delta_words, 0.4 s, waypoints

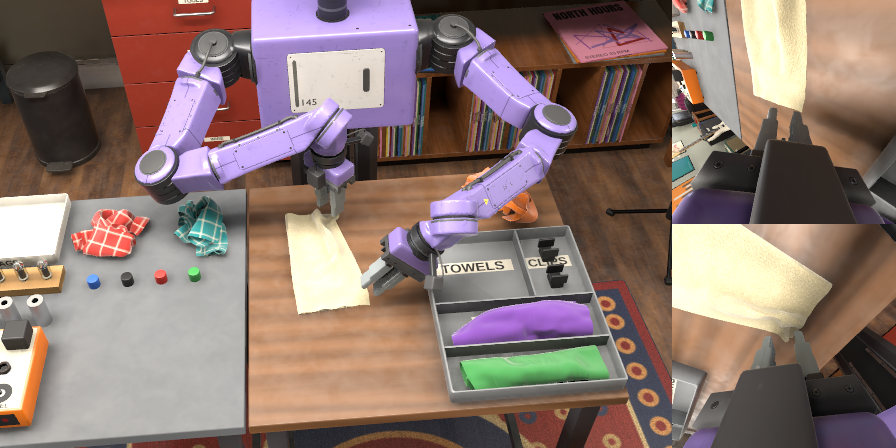R -38 1125 1136, 0 100 0, -72 0 70, 30. L 42 1121 923, -66 75 -5, 75 66 -3, 21. Base. Camera 1177, -2 72 69, 100 2 0

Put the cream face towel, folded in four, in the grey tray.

R left 1 up 11 near 1 tipaway 0 L right 8 up 7 tipaway 0 B500500500
